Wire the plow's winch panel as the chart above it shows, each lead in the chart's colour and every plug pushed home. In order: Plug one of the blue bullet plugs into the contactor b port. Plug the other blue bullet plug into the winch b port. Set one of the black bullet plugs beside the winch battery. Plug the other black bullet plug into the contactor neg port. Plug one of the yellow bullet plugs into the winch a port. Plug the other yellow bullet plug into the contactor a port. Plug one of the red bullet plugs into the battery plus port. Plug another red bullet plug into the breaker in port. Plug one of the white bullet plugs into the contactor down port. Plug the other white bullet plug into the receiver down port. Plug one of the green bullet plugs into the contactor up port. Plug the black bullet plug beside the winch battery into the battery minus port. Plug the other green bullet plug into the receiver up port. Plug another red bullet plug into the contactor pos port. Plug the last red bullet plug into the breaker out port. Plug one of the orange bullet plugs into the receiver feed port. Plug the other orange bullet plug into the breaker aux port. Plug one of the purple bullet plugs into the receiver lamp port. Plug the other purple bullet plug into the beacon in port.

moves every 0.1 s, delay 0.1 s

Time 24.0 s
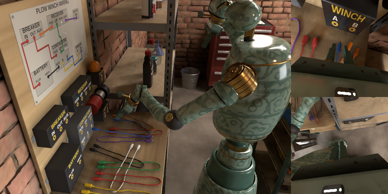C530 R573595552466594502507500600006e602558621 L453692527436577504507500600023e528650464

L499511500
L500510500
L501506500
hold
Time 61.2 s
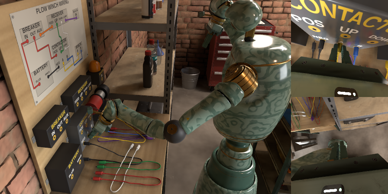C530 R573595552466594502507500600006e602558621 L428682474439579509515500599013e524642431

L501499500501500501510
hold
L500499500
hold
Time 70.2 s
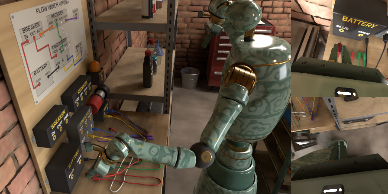C530 R573595552466594502507500600006e602558621 L436681409437577510515500599013e543649408

L477512505
L486505505
hold
L500499504500500500500
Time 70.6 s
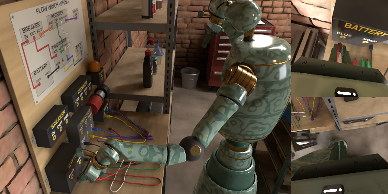C530 R573595552466594502507500600006e602558621 L431684410436577510515500599013e537647413

hold
L500499502
hold
hold
hold
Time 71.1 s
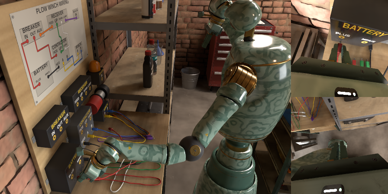C530 R573595552466594502507500600006e602558621 L431683411437577510515500599013e537647413

L500499501
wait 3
L496499501
L492499502
L491499502
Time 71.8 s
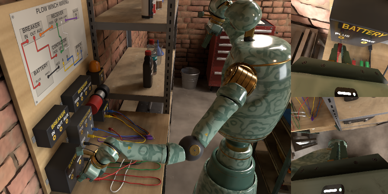C530 R573595552466594502507500600006e602558621 L429683411437577510515500599013e535646414

L491499501
L492499501
L492499501
L491499502
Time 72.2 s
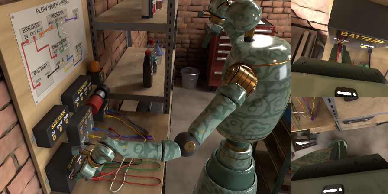C530 R573595552465594502507500600006e602558621 L426683412437577510515500599013e532643417

L490499502
L492499501
hold
hold
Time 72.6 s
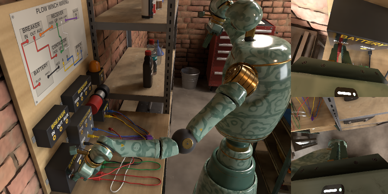C530 R574595552465594502507500600006e602558621 L425683412438578510515500599013e530642418

L497499500
L501499500
L501499500
L501499501501500501510
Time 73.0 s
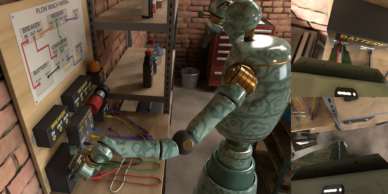C530 R573595552466594502507500600006e602558621 L425683412437577510515500599013e531643417

L500499501
L502498500
L509493498
L518486498499500499500
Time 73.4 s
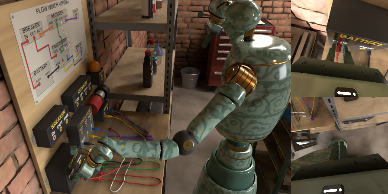C530 R573595552466594502507500600006e602558621 L426683412437577510515499599023e533644415

L523483504499501498500
L523484512499503498500
L520487527499507497500
L516491542498510496500
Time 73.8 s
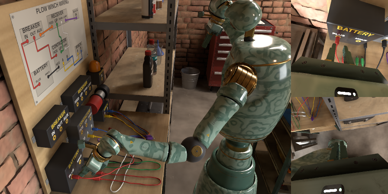C530 R573595552466594502507500600006e602558621 L435676416439578511518501598023e540647410

L513494549498511495500
L512495551498511495500e493505514
L512495551498511495500
L512495551498512496500
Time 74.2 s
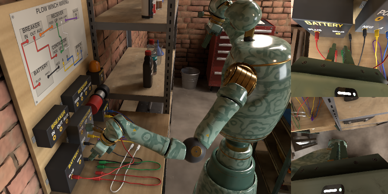C530 R573595552466594502507500600006e602558621 L441673437447583517534502594023e538649415

L511494550498511496500
L511495550498511495500
L511494549498511496500
L512495550498511496500
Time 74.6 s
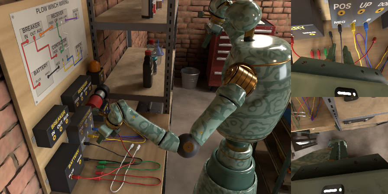C530 R573595552466594502507500600006e602558621 L446671459455587523549503587023e533649423

L511498549498511495500e487500527
L509502549498512495500e487500531
L506510547498512496500
L504519545497512496500
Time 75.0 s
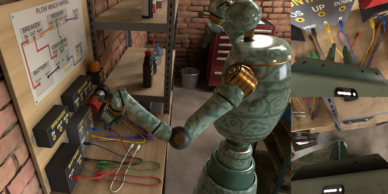C530 R573595552466594502507500600006e602558621 L450671481466590526564502577023e527649436

L501526540497511496500
L498530536498511496500
L497526527499509497500
L498520519499506498500
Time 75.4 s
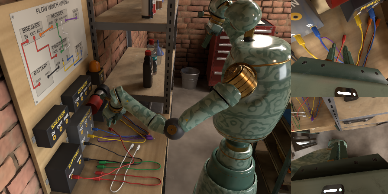C530 R573595552466594502507500600006e602558621 L450683498477593528576500565023e524647448

L499510509
L500503502500501500500
hold
hold
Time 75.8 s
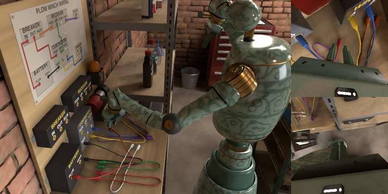C530 R573595552466594502507500600006e602558621 L450687502479594528579500561023e524647451

hold
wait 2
L500500499
hold
hold
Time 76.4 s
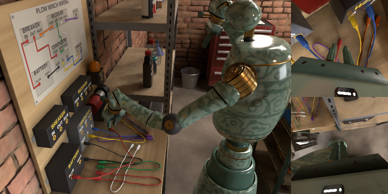C530 R573595552466594502507500600006e602558621 L450688502479594528579500561023e524647451

hold
L497505505
L493510509
L494512507
L498511503
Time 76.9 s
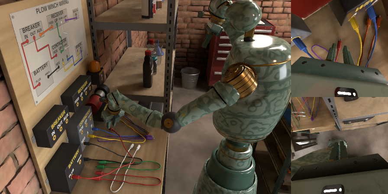C530 R573595552466594502507500600006e602558621 L448691504479594528579499561023e523645454

L501510500
L502509499
L501506499
hold
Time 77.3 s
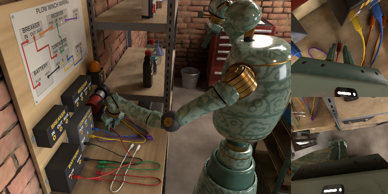C530 R573595552466594502507500600006e602558621 L448695504479594528579500561023e523646454

hold
L500499500500500500477
hold
hold
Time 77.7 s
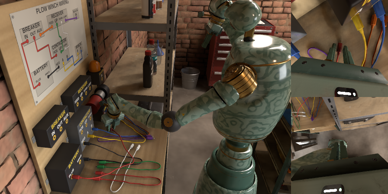C530 R573595552466594502507500600006e602558621 L448695504479594528579500561013e523646455

hold
L501497499
L502487497500499500500
L503474494500498501500
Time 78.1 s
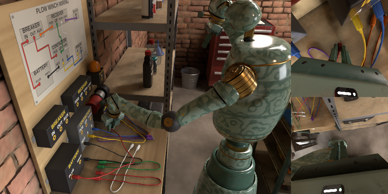C530 R573595552466594502507500600006e602558621 L448693504479594528579500562013e523646454

L505461491501496502500
L508452489502494502500
L509448488502492503500
L508447488502492503500
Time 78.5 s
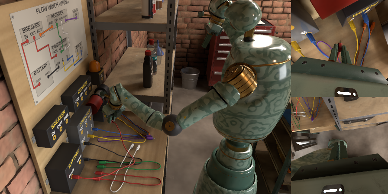C530 R573595552466594502507500600006e602558621 L451673499472592528573502569013e524647447

L508448487502492503500
L507448485502491503500
L506450479502491503500
L504454473502491503500e494486484
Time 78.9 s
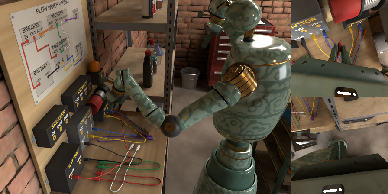C530 R573595552466594502507500600006e602558621 L454651492464589526563503578013e521642440

L499460465502491503500e496486480
L496467458502492503500e498486474
L495471454502492503500e501487471
L494474452502491503500e502488472
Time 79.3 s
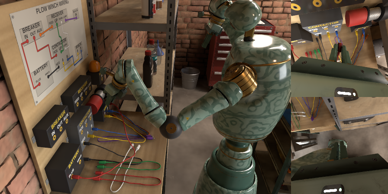C530 R573595552466594502507500600006e602558621 L452634472455586523551503586013e520636430

L493476452502491503500e504488474
L493476451502492503500e504488476
L493476451502492503500e505488478
L492479451502491503500e505490481
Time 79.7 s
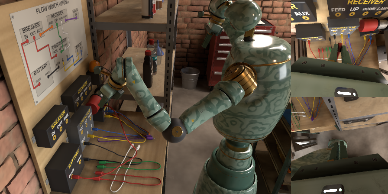C530 R573595552466594502507500600006e602558621 L449625453449584521541502591013e522631419

L489485449501491504500e505494485
L486493449501491504500e505498489
L483502451502491504500e505502494
L480509451502491504500e504504497
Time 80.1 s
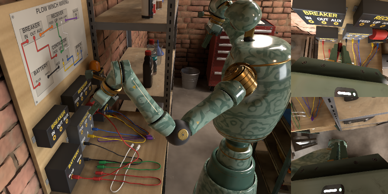C530 R573595552466594502507500600006e602558621 L443622430442580516528501596013e524629414

L479514453501491503500
L477517457501491503500
L475517468501494503500
L473515481500496503500
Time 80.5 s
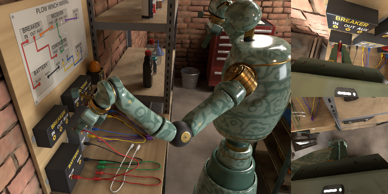C530 R573595552466594502507500600006e602558621 L431630411438577511517499599013e525629413

L474513494
L477511502
L486506503
hold
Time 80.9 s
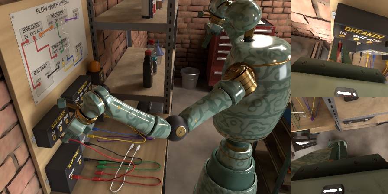C530 R573595552466594502507500600006e602558621 L423633411437577510515499599013e521625416

hold
hold
hold
hold
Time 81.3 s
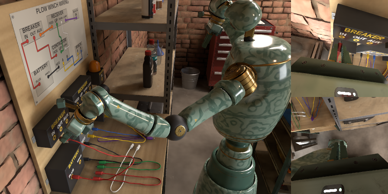C530 R573595552466594502507500600006e602558621 L423633411436576510515500599013e521625416

L500500501
L500500501
hold
hold
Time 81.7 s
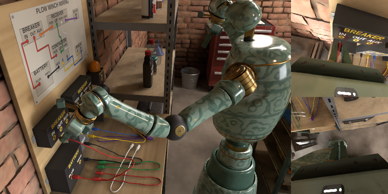C530 R573595552466594502507500600006e602558621 L423634411436576510515500599013e521625417

hold
hold
hold
hold
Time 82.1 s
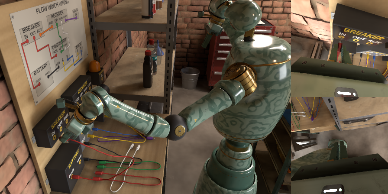C530 R573595552466594502507500600006e602558621 L423634411436577510515500599013e521625417

L496499501
L493499501
L492499502
L492499502
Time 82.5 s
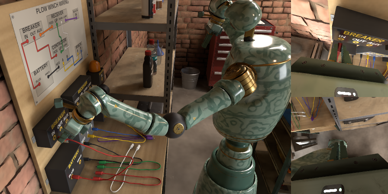C530 R573595552466594502507500600006e602558621 L420634412437577510515500599013e519623418

L493499501
L493499501
L491499501
L489499501
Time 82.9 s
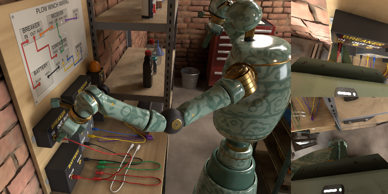C530 R574595552465594502507500600006e602558621 L418633412438578510516500599013e517620420

L490499501
hold
hold
hold
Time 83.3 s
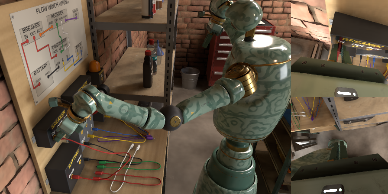C530 R574595552465594502507500600006e602558621 L418633412438578510516500599013e516618421

hold
hold
L497500500
L501500500
hold
